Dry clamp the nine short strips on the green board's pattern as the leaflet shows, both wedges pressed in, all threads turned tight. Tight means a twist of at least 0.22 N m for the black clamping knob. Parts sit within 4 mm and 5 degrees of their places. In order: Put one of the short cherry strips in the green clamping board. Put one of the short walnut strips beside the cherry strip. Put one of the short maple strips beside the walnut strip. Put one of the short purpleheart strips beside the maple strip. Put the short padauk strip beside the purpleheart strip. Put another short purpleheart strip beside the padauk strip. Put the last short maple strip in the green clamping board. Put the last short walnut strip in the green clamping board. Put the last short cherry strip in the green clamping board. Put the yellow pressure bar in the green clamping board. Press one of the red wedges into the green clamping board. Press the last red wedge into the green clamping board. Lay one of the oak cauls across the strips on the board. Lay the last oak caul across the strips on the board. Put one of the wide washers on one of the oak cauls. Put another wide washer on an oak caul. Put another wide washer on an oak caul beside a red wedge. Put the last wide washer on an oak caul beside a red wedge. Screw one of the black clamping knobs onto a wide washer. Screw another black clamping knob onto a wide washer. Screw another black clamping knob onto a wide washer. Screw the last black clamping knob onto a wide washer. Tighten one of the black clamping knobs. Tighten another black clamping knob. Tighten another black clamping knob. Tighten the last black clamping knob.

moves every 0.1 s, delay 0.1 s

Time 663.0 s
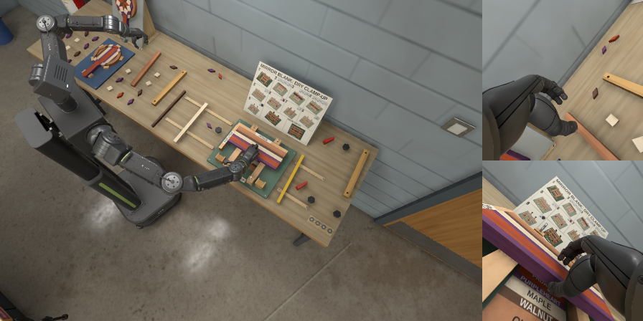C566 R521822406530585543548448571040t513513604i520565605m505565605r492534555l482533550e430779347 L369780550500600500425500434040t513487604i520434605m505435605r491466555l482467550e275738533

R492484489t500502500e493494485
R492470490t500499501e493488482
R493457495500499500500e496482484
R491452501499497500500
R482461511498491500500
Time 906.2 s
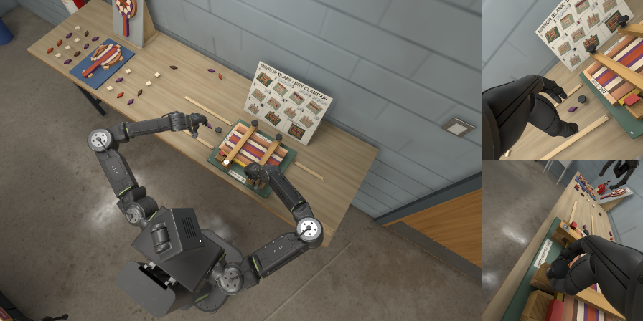C566 R518811368501600499434502575029t512519604i520560606m506561605r492536547l482535543e566742289 L458781418500600500444500417046t512490605i520431605m505432606r492466555l482467550e372735376

R500501497499552500500e498499504
R500500498500560500500
R501499499501567499500
R500498499502568499500e478503534
R500497499502551499500
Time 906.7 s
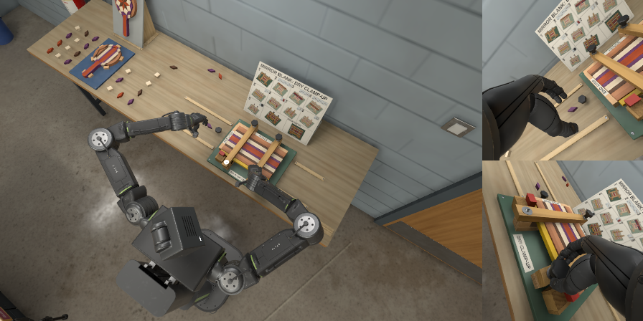C566 R518811368499600498521503598029t513519604i521560605m505561605r492536547l482535543e561738296 L458781418500600500444500417046t512490605i520431605m505432606r492466555l482467550e372735376

R500494499501528499500
hold
hold
R500495498
hold
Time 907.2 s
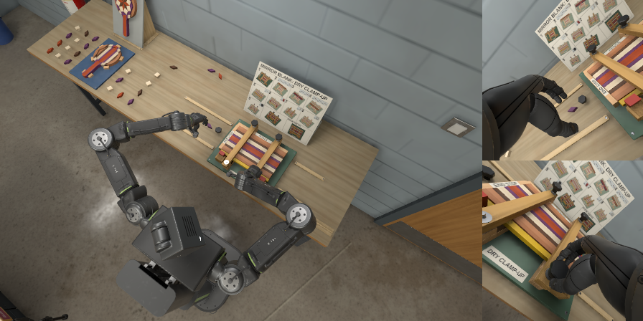C566 R518810368499600499553502585029t513518604i521560605m505560605r492536547l482535543e558737300 L458781418500600500444500417046t512490605i520431605m505432606r492466555l482467550e372735375

hold
R500497498t501509498i499495499m500496499 L508512512t500503500i500497500m500497500
R500498498t500502500i500499500m500499500 L516526526500501500500
R500500498t500499500i500501500m500501500 L522536536500502500500
R501499498t500498500i500501500 L524539540
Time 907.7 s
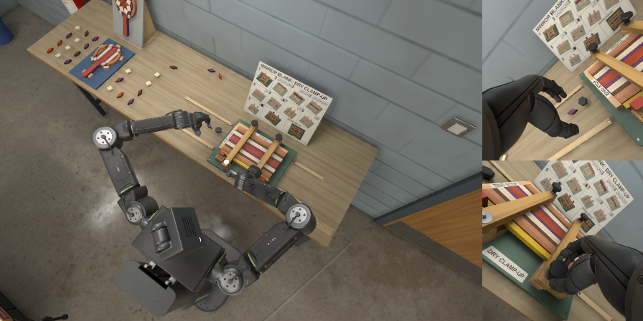C566 R518810368499600499553501585031t513518605i521561606m504561606r492536547l482535543e558737300 L461786423500600499443499418050t512492605i520429605m505429605r492466555l482467550e376735377

R502488497t500498500i500502500m500502500 L525540540501502500500r500501500e542509519
R506476495t500497500i500502500m500502500e502485490 L524541538e543512518
R521470488500501500500t500493500i500507500m500507500r500499502l500500501e511481476 L521544533502502500500e540517515
R537470480t500494500i499506500m501505500r500498503l500499503e520484460 L517547527e535522514
R551473473m501504500r500497504l501498504e526490448 L512549518e526529510
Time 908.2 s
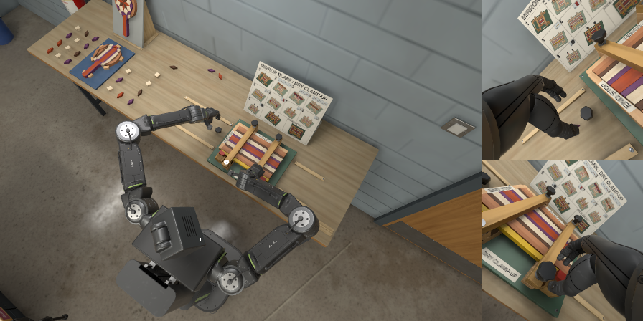C566 R522803366499600499554501584042t513512605i521566606m504566606r492535548l482535543e559733296 L471804440499600499441499419051t512493605i520429605m505429605r492467555l482467550e392739385

R556476470t500499500r500499505l500499504e526494442 L507547510501500499500e518530507
R558477469500501499500e523498440 L503533503e510523504
R557478469r500501503l500500502e519501440 L500517500
R557478469r500500502e515504442
R557478469l500500501e511506444
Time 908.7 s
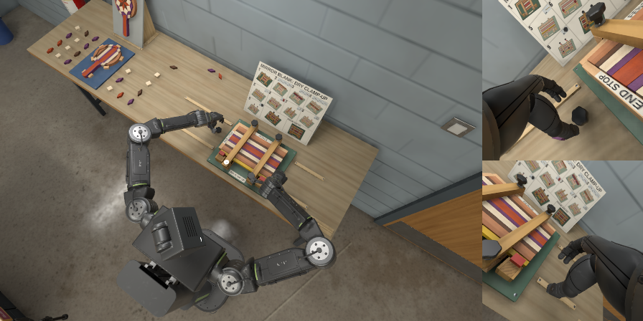C566 R546792353500600500554500584046t513510605i520569606m505569605r492534554l482533548e570730271 L474819444500600500441500420051t512493605i520429605m505429605r492467555l482467550e399748388

R558478470500501500500l500500501e507508447
R558478470 L500500499
R557478470500501499500
R554479471
R537486479
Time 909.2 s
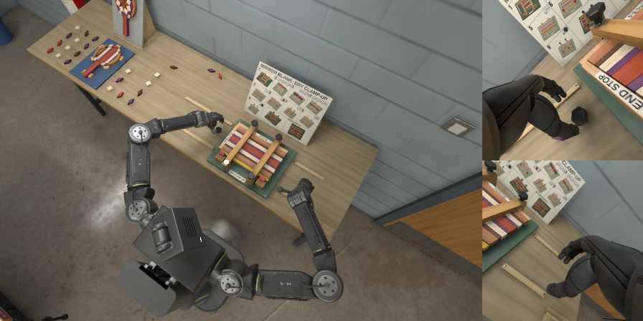C566 R574782339500600500555500583046t513510605i520569606m505569605r492534555l482533549e573736244 L474819444500600500441500419051t512493605i520429605m505429605r492467555l482467550e400749388

R519493489
hold
hold
hold
hold
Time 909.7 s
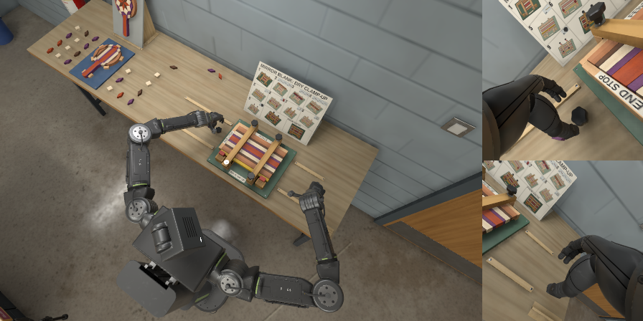C566 R579780337500600500555500583046t513510605i520569606m505569605r492534555l482533549e573737241 L474819444500600500441500419051t512493605i520429605m505429605r492467555l482467550e400749388

hold
R498499499
R498499500 L500498499
hold
R498499500
L499499499
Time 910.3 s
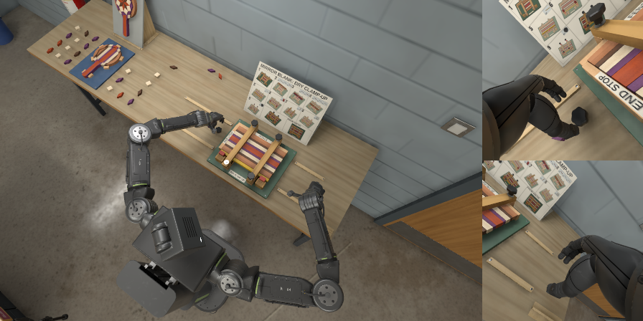C566 R578780337500600500555500583046t513510605i520569606m505569605r492534555l482533549e573737241 L474819444500600500441500419051t512493605i520429605m505429605r492467555l482467550e400749388

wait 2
L499511500
L499522501500501500500t500499500i500503500m500503500
L499529501t500497500i500505500m500505500
L499527500i500505500m500505500
L499522499t500497500i500505500m500505500
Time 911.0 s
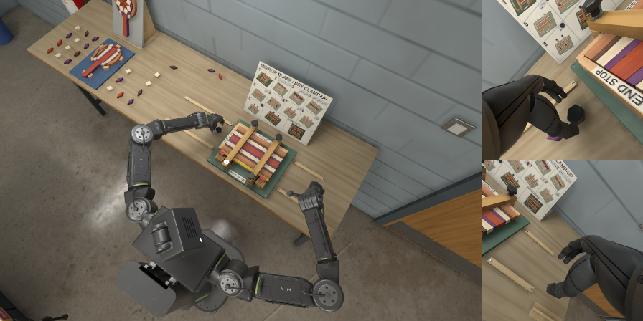C566 R578780337500600500555500583046t513510605i520569606m505569605r492534555l482533549e573737242 L474826445500600500440500420046t512491605i520432605m505432606r492467555l482467550e402753389

L499517499t500497500i500504500m500504500
Lt500497500
Lt500496500
Lt500498500i500502500m500501500
L499500499t501494499i500505499m500505499r500500499l500500499
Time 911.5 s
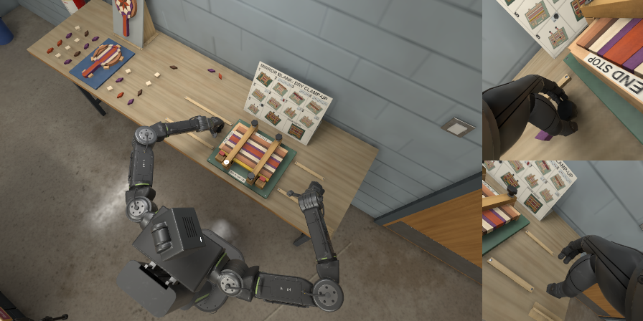C566 R578780337500600500555500583046t513510605i520569606m505569605r492534555l482533549e573737242 L474832445500600500440500420037t512487605i520437605m505437606r492467555l482467550e403755389

Lt500495500i500505500m500505500r500499500l500501500
Lt500495500i500505500m500505500
Lt500497500i499500500m500501500
Lt501491498i499503499m500503498r500500499l500499499
Lt501485496i499505498m500505497r500500497l501500498
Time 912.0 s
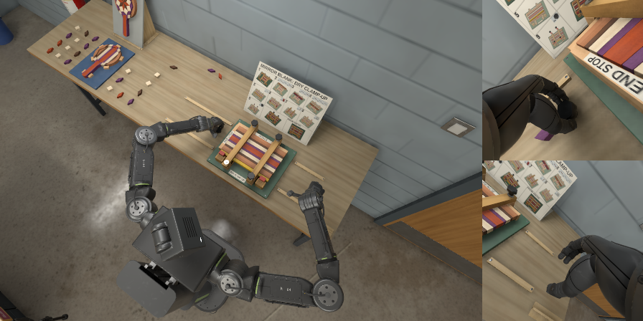C566 R578780337500600500555500583046t513510605i520569606m505569605r492534555l482533549e573737242 L474832445500600500440500420031t513484605i520440606m505440606r492466555l482468550e403755389

Lt501485496i500507498m500507497l501500498
Lt501485497i499508499m499508498r500500498l501500498
Li499508499r500500498l500500498
Lr500500498l500500498
Lr500500498l500500498
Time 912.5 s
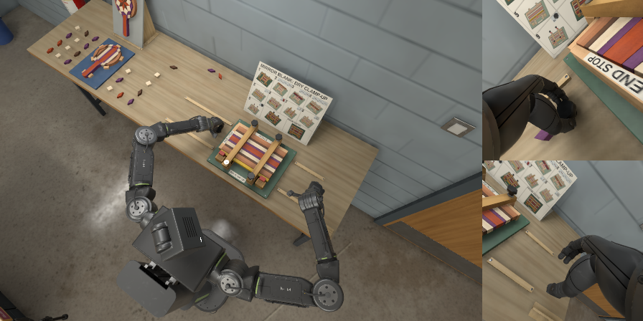C566 R578780337500600500555500583046t513510605i520569606m505569605r492534555l482533549e573737242 L474832445500600500440500420029t513482604i520440605m505441605r492466552l483467547e403755389

hold
L500496498r500500498l500499498
L500481495
L502463489e493479499
L505454475r500499498l500499499
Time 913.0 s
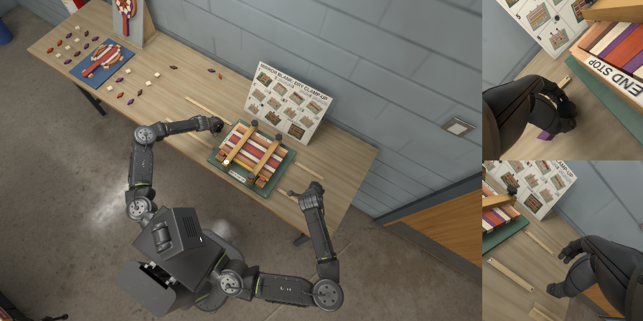C566 R578780337500600500555500583046t513510605i520569606m505569605r492534555l482533549e573737242 L474829444500600500440500420029t513483604i520440605m505441605r492466549l482466544e402755389

L508455460500499500500
L511463447
L513470440
L514474436499499500500t500485496r499499499
L514475435e502485498
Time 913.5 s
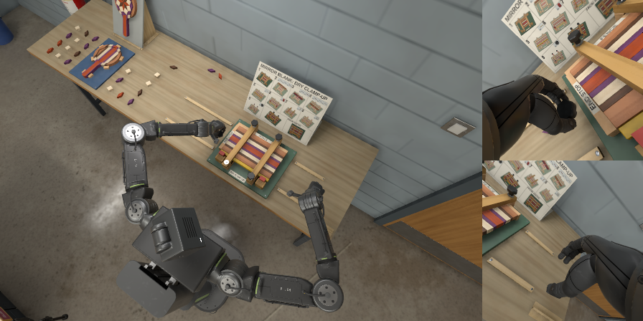C566 R578780337500600500555500583046t513510605i520569606m505569605r492534555l482533549e573737242 L479812425500600501441501419029t513483604i520440605m505441605r492465547l482465543e395745387

L514475434e506482498
L514476434499499501500
L514476434
L513478438
L509484456500500500500
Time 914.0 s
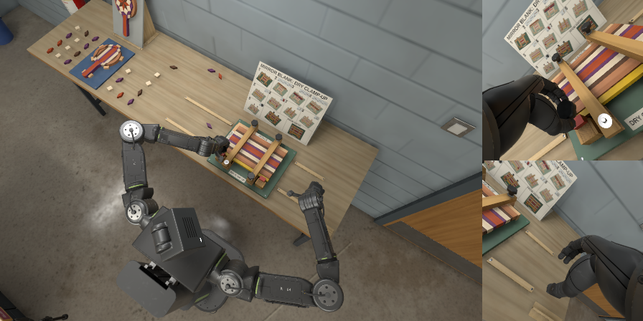C566 R578780337500600500555500583046t513510605i520569606m505569605r492534555l482533549e573737242 L485801395500600501443500418029t512483604i520441605m505441605r491464547l482465543e399737386

hold
L501497492
L499499498499500500500
hold
hold
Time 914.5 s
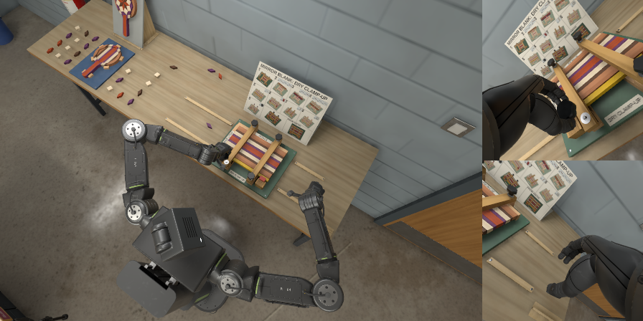C566 R578780337500600500555500583046t513510605i520569606m505569605r492534555l482533549e573737242 L487799389500600500443500418029t512482604i520441605m505441605r491464547l482465543e401735386

L500510499499500500500
L501520499499500499500
L501526499
L500523500499500499500e505510503
L499516500
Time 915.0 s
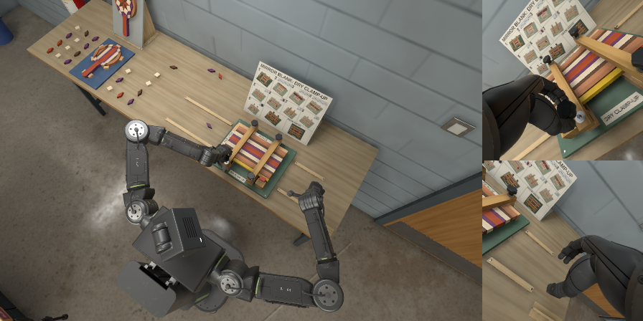C566 R578780337500600500555500583046t513510605i520569606m505569605r492534555l482533549e573737242 L487805389501600499443500418029t512482604i520441605m505441605r491464547l482465543e402738387

R499499499 L499510499
L499505499
hold
hold
hold
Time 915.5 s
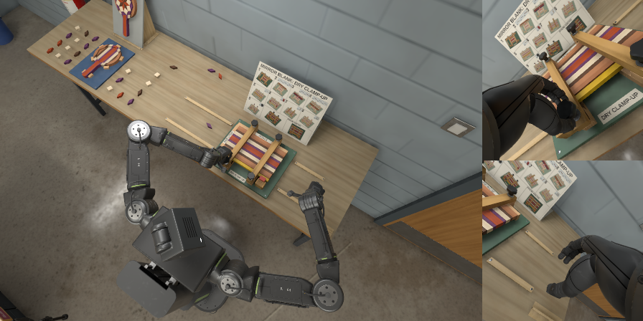C566 R578780337500600500555500583046t513510605i520569606m505569605r492534555l482533549e573737242 L487809389501600499443499418029t512482604i520441605m505441605r491464547l482465543e403740387

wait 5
L499500500
L499501501
L499504500
L498505500
L498504499
hold
L499501500
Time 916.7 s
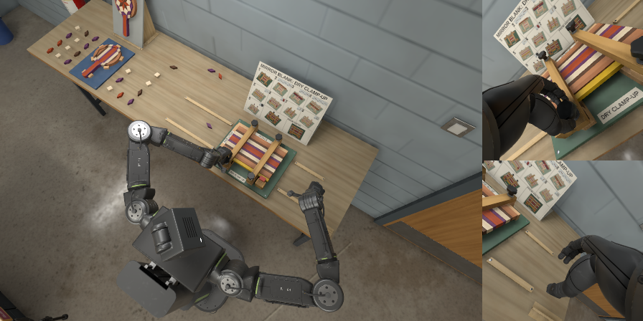C566 R578780337500600500555500583046t513510605i520569606m505569605r492534555l482533549e573737242 L487810389501600499443499418029t512483604i520441605m505441605r491464547l482465543e403741388

hold
hold
L499501500500523500500
L499501500500545500500e473498496
L498501499500557499500
L498501499500557498500
